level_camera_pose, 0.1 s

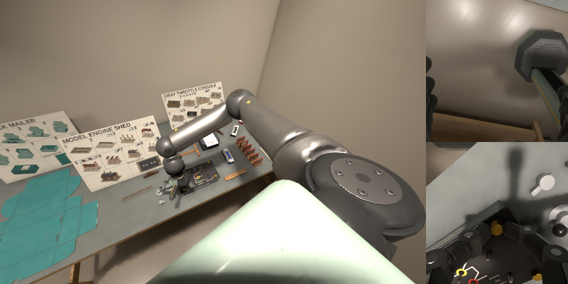R -144 682 291, 1 100 1, -99 1 11, 11, tips 0 -15 145, 23 102 129, 0 13 147, -23 102 130. L -547 356 -134, 0 100 0, 82 0 57, 126, tips 0 76 145, 23 -74 147, 0 -74 147, -23 -74 147. Base. Head -34 49. Camera 740, 0 75 66, 100 0 0
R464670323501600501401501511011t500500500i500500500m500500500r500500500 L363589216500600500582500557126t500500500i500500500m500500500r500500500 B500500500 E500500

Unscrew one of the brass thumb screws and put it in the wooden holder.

R464670323500600501406501465000t500508497i500494505m500486494r500493506
